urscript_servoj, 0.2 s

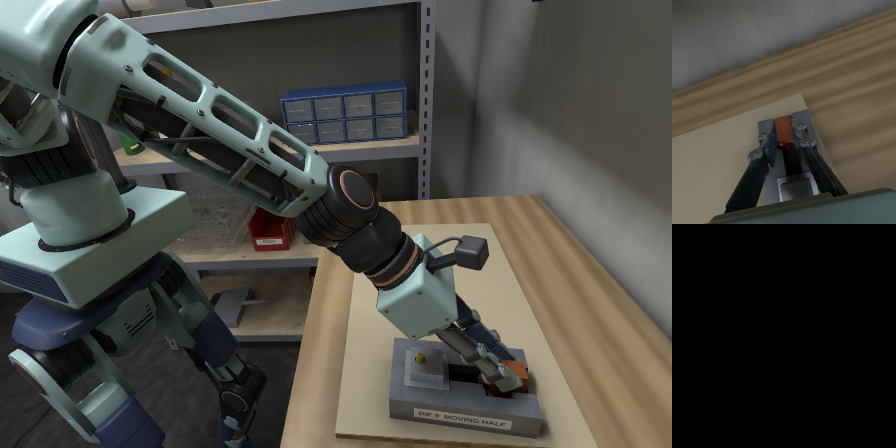R joints 36 55 46 103 64 -19 82, 701 21 78, 64 13 -76, 20 -98 0, 23. Torso joints 413. Camera 668 -305 459, -39 77 -50, 91 40 -10
servoj([0.6233, 0.9571, 0.8031, 1.8046, 1.1139, -0.3392, 1.4252])
rq_move(212)
set_torso([0.413])

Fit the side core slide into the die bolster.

servoj([0.6878, 0.9445, 0.8488, 1.8890, 1.0297, -0.3687, 1.4895])
rq_move(255)
